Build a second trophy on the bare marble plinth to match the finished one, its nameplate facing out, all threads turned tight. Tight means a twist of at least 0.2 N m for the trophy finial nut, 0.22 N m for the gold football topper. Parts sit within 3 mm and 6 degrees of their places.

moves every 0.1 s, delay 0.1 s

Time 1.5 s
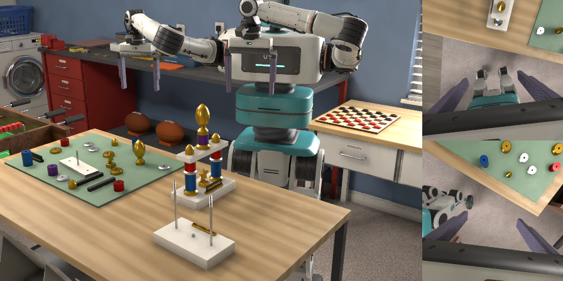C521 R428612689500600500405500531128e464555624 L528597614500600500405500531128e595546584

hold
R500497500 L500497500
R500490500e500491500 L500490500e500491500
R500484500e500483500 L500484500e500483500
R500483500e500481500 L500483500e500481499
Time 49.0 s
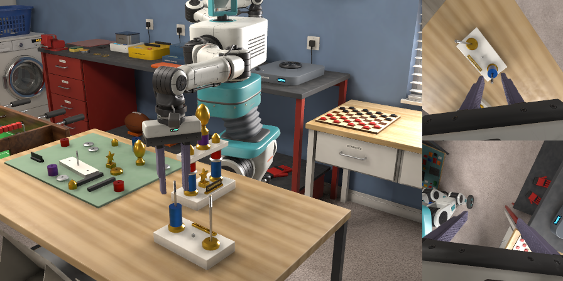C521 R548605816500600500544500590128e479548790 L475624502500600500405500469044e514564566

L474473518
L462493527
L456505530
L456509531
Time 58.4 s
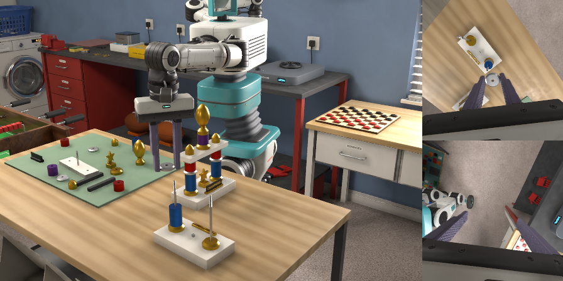C521 R548605816500600500544500590128e479548790 L473614504499600501405499469038e513557566

L503507497
L500504500
hold
hold
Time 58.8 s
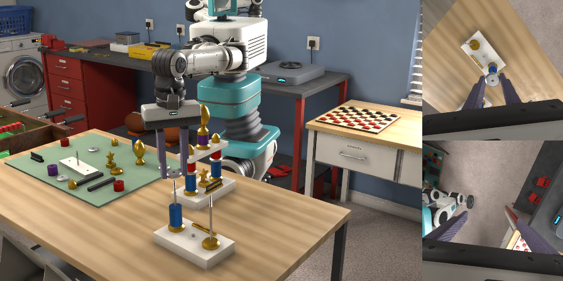C521 R548605816500600500544500590128e479548790 L476617501500600500405500470038e513559566

L499503500
L499507500
L499508500
L500507500
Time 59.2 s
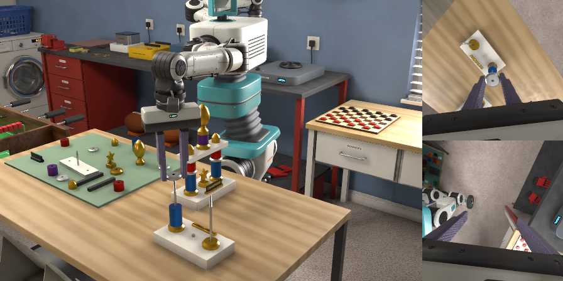C521 R548605816500600500544500590128e479548790 L476619501500600500405500470038e513559566

L501504501
L500502501
L500502500
hold
L500504500
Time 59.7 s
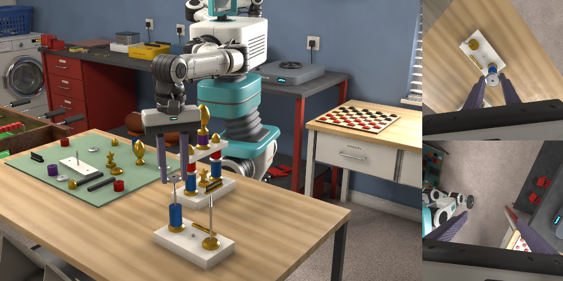C521 R548605816500600500544500590128e479548790 L476620502500600500405500469038e513560566

L500514500
L500527500
L499535500
L499533500
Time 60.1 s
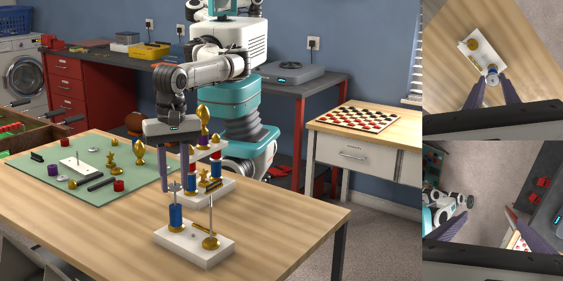C521 R548605816500600500544500590128e479548790 L476628501500600500405500469038e514563566

L499523501
L499512500500500500513
hold
hold
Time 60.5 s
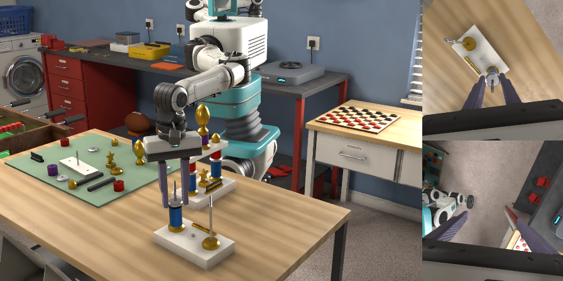C521 R548605816500600500544500590128e479548790 L476636501500600500405500469038e514567566

L499500501
hold
hold
hold
hold
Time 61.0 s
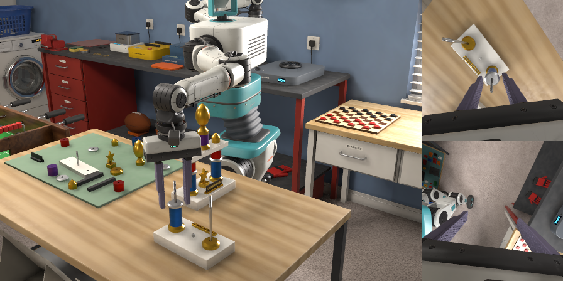C521 R548605816500600500544500590128e479548790 L476636502500600500405500469051e514567566

hold
L500488500e500498500
L500475500
L500462500
L497454503500500500495
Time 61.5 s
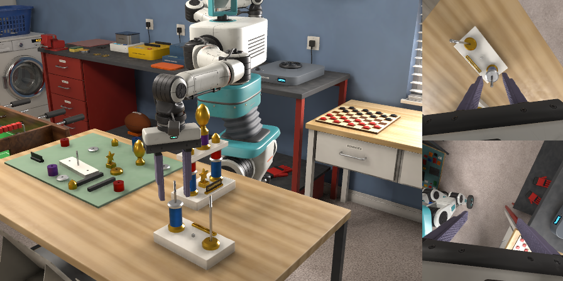C521 R548605816500600500544500590128e479548790 L476629502500600500405500469051e514566566

L484461513
L471476523
L462492529e499499500
L459504532e498504499
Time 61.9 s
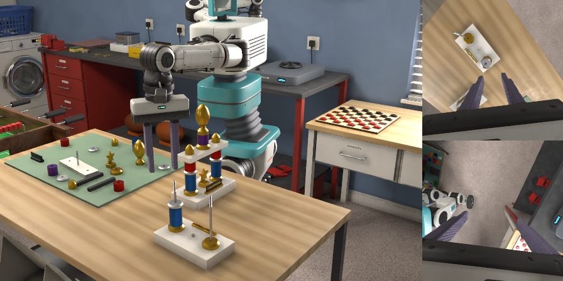C521 R548605816500600500544500590128e479548790 L467615508500600499405500469046e514557567

L457509533e493503497
L457509533e489502496
L457508533e486503495
L458508533e485504495
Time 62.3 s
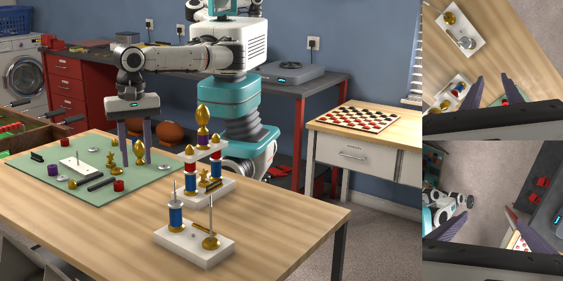C521 R548605816500600500544500590128e478548790 L448618523500600499405500469046e511558565

L458508533
L458508533
L459509534
L460509536
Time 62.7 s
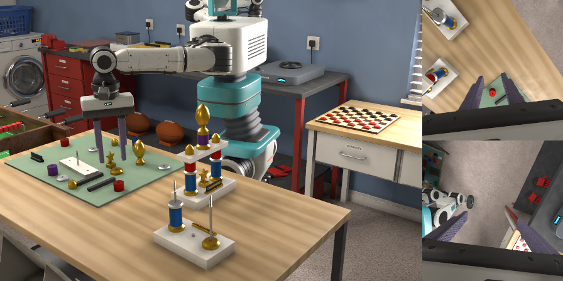C521 R548605816500600500544500590128e478548790 L430622538500600500405500469046e502559563

L461508537e473505496
L462508537e472506497
L464508538e470507498
L465509540
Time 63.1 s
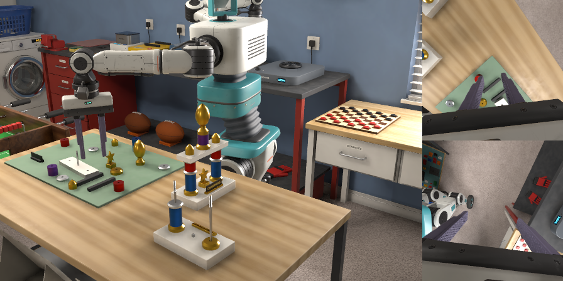C521 R548605816500600500544500590128e479548790 L413625554500600500405500469046e489560561

L466509541
L468509542
L469508543
L470508544
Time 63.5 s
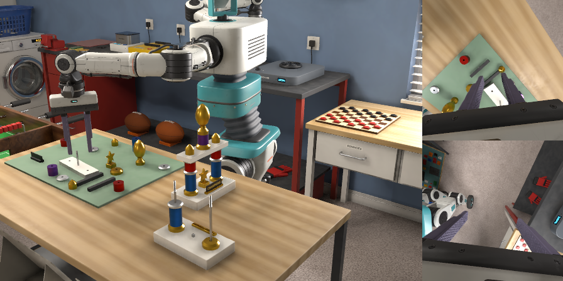C521 R548605816500600500544500590128e479548790 L398629572500600500405500469046e474562562

L471508545
L473508546
L475508547
L476508548
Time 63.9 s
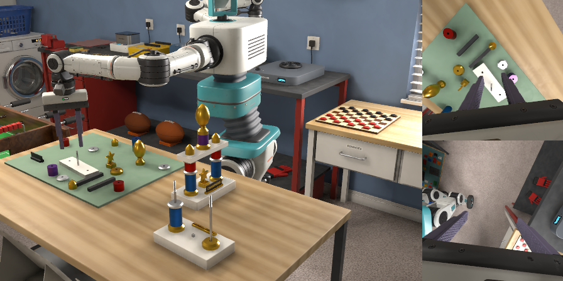C521 R548605816500600500544500590128e479548790 L386633593500600500405500469046e458566566

L477508548
L479508549
L480509549
L480508549e467509526
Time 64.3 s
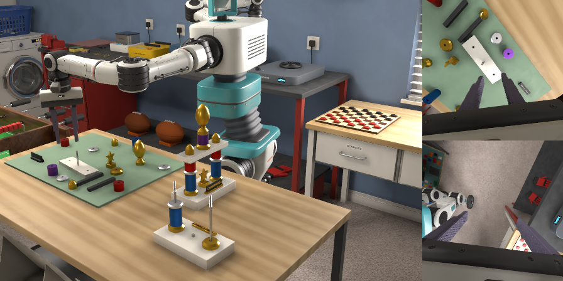C521 R548605816500600500544500590128e478548790 L376636614500600500405500469046e442572574

L480508550
L479507550
L480508549
L480508549
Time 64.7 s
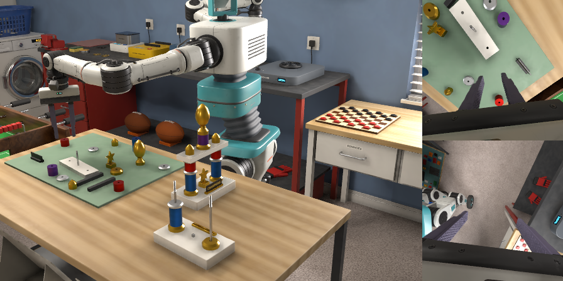C521 R548605816500600500544500590128e478548790 L368640636501600500405501469046e428577588

L480508549
L481509547
L486513534
L492516519
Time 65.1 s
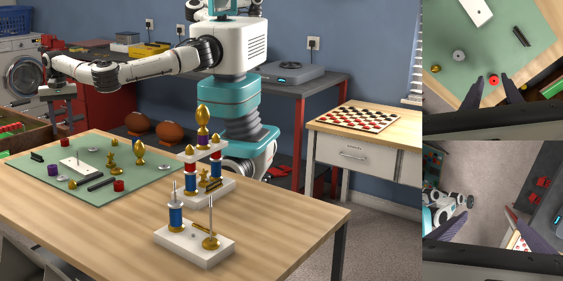C521 R548605816500600500544500590128e478548790 L360644657501600500405501469046e417580606

L497511507
hold
hold
hold
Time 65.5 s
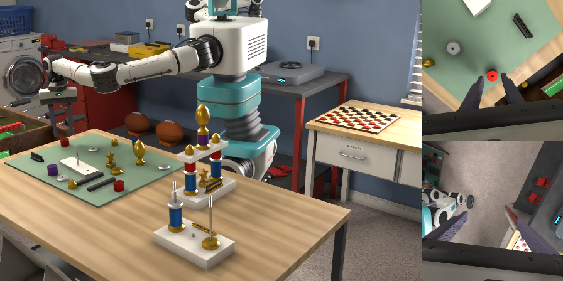C521 R548605816500600500544500590128e478548790 L358648660500600500405500469046e415582611

L500505499
L500512499
L500516499
L500517499
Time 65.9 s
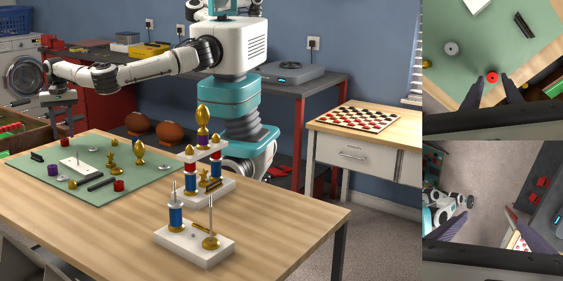C521 R548605816500600500544500590128e479548790 L358651660500600500405500469046e415583610

L500515499
L500510500
L500505500
hold
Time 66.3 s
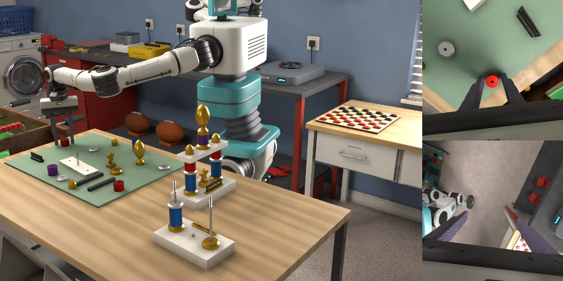C521 R548605816500600500544500590128e479548790 L358656659500600500405500469046e415585611

hold
L500500500500500500460
L500500500500500500460
L500500500500500500460
hold
L500500500500500500469
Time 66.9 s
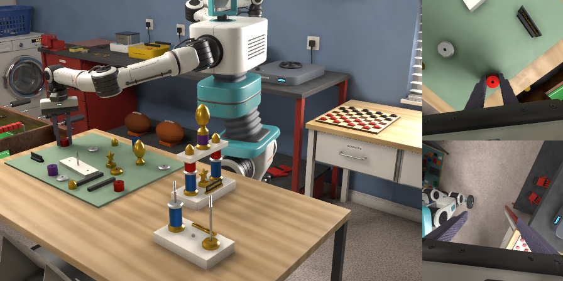C521 R548605816500600500544500590128e479548790 L358657659500600500405500469031e415585611

hold
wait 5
L500488499
L501476496
L506467485
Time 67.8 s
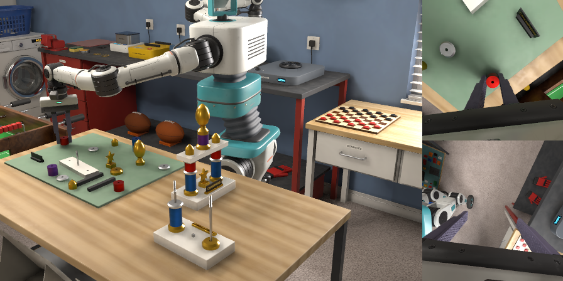C521 R548605816500600500544500590128e479548790 L358653659500600500405500469031e415585610

L512465473
L516473462
L519485454
L520491451
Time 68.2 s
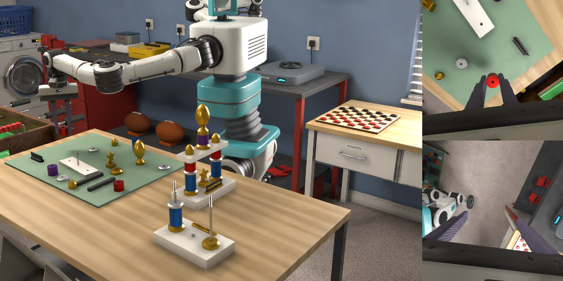C521 R548605816500600500544500590128e478548790 L364641646499600500405499469031e420579599

L520492451
L520492451
L520492450
L520492450
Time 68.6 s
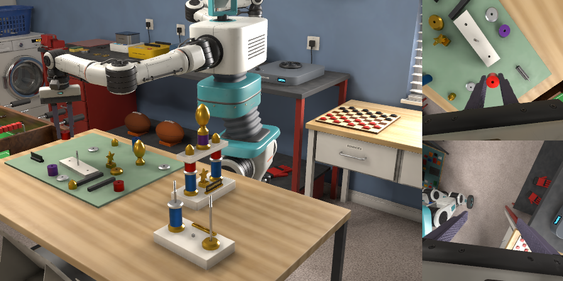C521 R548605816500600500544500590128e479548790 L372637624499600500405500469031e432576583

L521492451
L521492451
L522491452
L523491453
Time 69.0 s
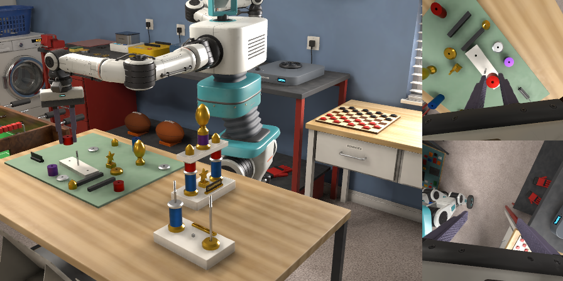C521 R548605816500600500544500590128e479548790 L381633602500600500405500469031e448570571

L525492453e535491485
L526492453
L527492454
L530492455
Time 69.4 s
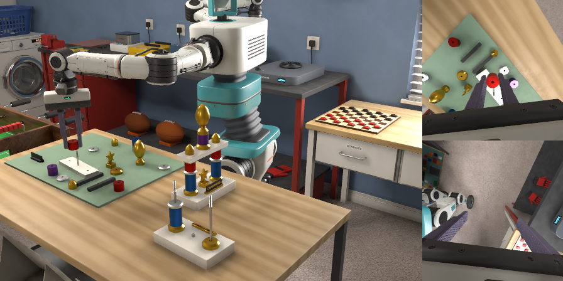C521 R548605816500600500544500590128e479548790 L392630581499600501405500469031e464565564

L531491456
L531491458e535496496
L532492458
L534492459
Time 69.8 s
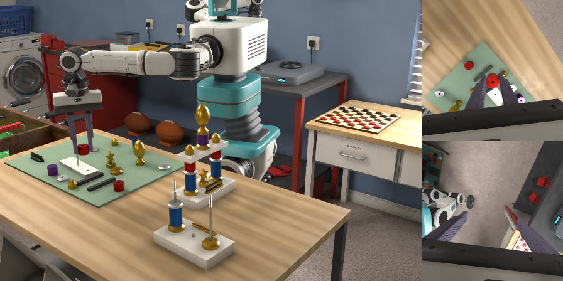C521 R548605816500600500544500590128e479548790 L406626562499600501405500469031e480562561

L536491461
L538491462e530498502
L539492463
L539492464
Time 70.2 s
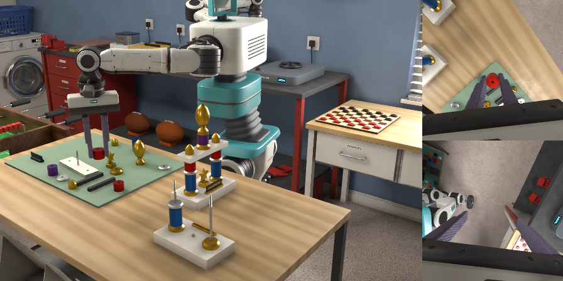C521 R548605816500600500544500590128e479548790 L422622545499600500405500469031e494560562

L540491465
L541491466e523500505
L542492467
L542492467
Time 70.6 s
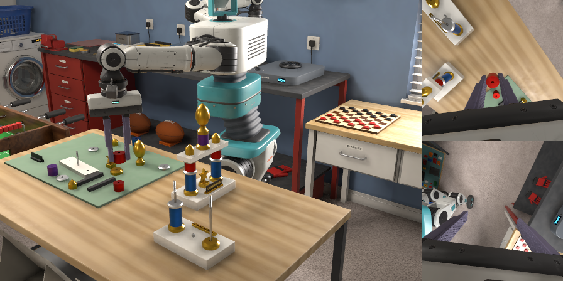C521 R548605816500600500544500590128e479548790 L440618530499600501405500469031e505559564

L542491467
L541491468
L542492467e509499504
L542492467e504499502
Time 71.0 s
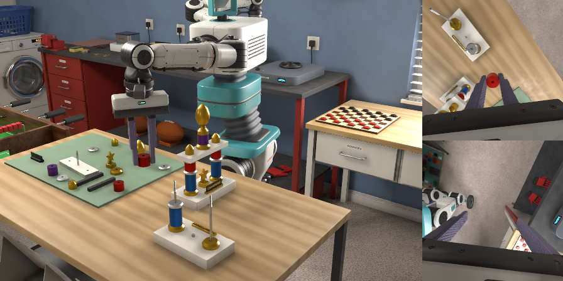C521 R548605816500600500544500590128e479548790 L458614515499600501405500469031e512557566

L540493468e501497502
L532499475e499500500
L522506483
L511509491
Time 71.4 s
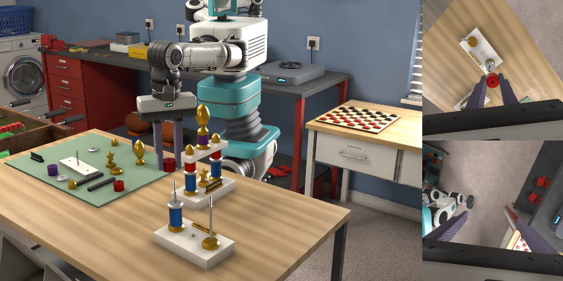C521 R548605816500600500544500590128e479548790 L474613503499600501405500469031e513557566

L503507497
L500504499
hold
L499500500
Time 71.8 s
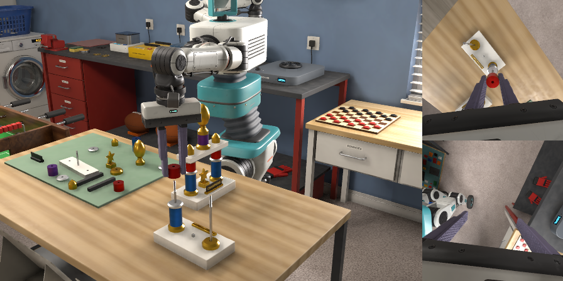C521 R548605816500600500544500590128e479548790 L476616501500600500405500469031e512559566

hold
hold
hold
L500504500
L500507501
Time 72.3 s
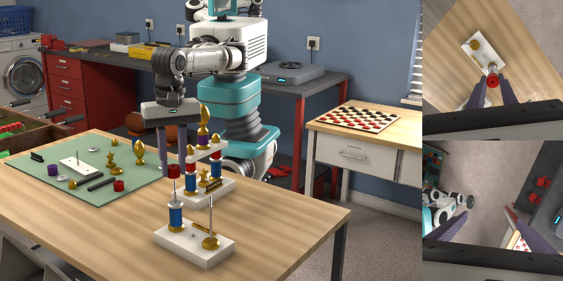C521 R548605816500600500544500590128e479548790 L476616501500600500405500469031e512559566

L500508501
L500507500
L500504500
L500502500
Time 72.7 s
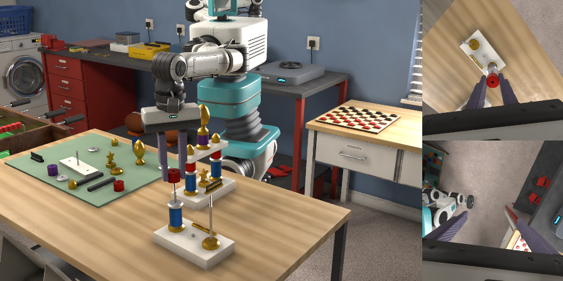C521 R548605816500600500544500590128e479548790 L476619502500600500405500469031e513560566

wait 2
L500512500
L500522500
L500534499
L498536499
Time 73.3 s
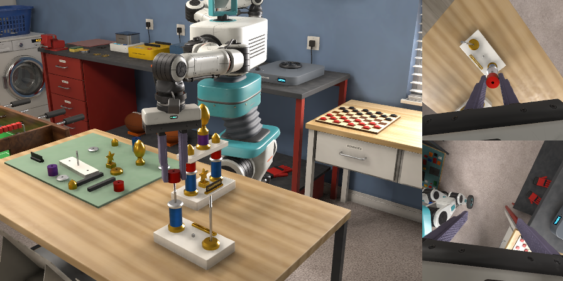C521 R548605817500600500544500590128e478548790 L476621502500600499405500469031e514561566

L499522501
L499510501499500500513
L499504501
hold
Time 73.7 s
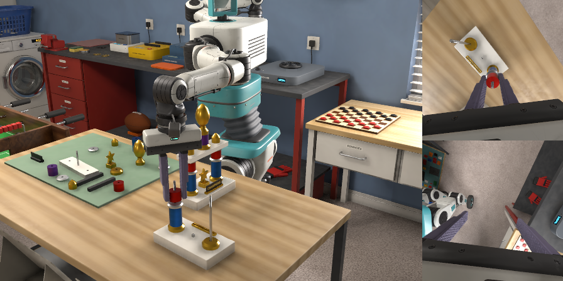C521 R548605816500600500544500590128e479548790 L476632501500600500405500469031e514566566

hold
hold
hold
hold
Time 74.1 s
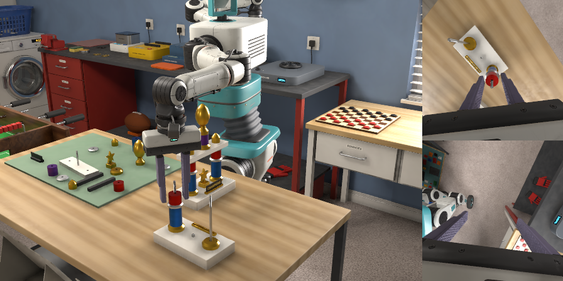C521 R548605816500600500544500590128e479548790 L475633502500600500405500469044e514566566

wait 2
L500488500
L499475500500500500509
L496462503e497486500
L490458507e496483501
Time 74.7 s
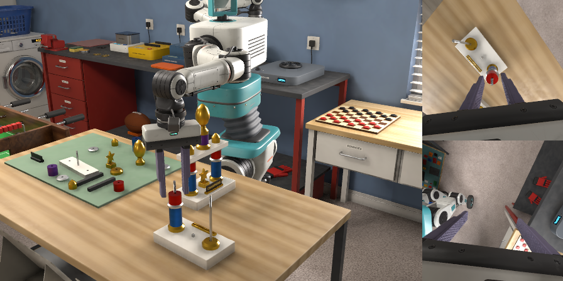C521 R548605816500600500544500590128e479548790 L475627502500600500405500469044e514564566

L477471516
L463490526
L456502530
L455508530
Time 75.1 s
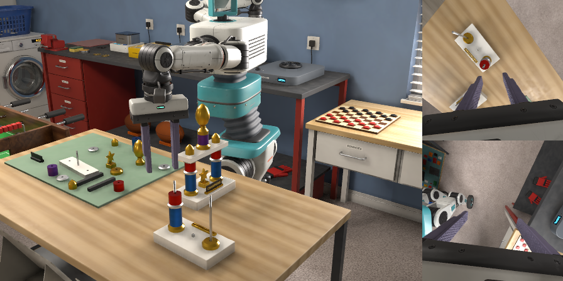C521 R548605816500600500544500590128e479548790 L466615508500600500405500469053e513558566

L456509531e490506496
L456509531
L457509531
L458510532
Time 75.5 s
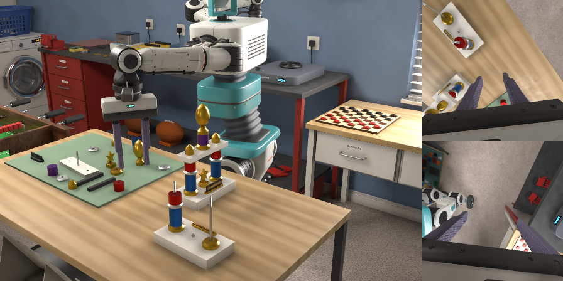C521 R548605816500600500544500590128e479548790 L446618522500600500405500469053e508559564

L459510534e481506495
L460509536
L462509538
L465509540
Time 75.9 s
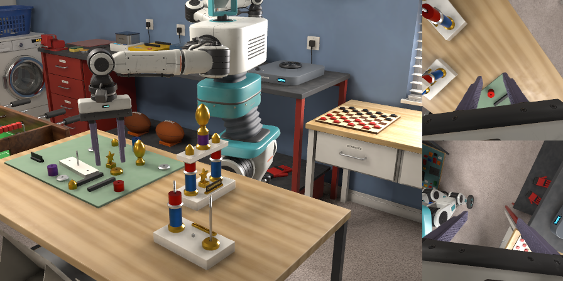C521 R548605816500600500544500590128e478548790 L428623537500600500405500469053e499560562

L468509542
L470509544e478505498
L473509546e478506499
L475508547e477504500
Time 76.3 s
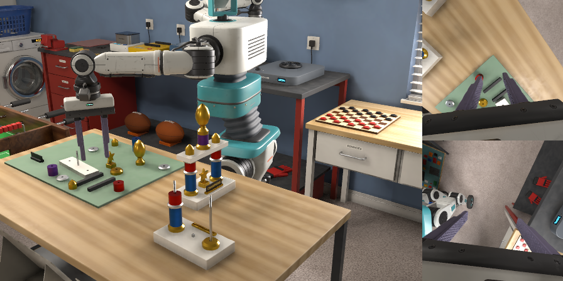C521 R548605816500600500544500590128e478548790 L414627556500600500405500469053e489561561

L478508548e477505500
L481508550
L484508551
L486507551
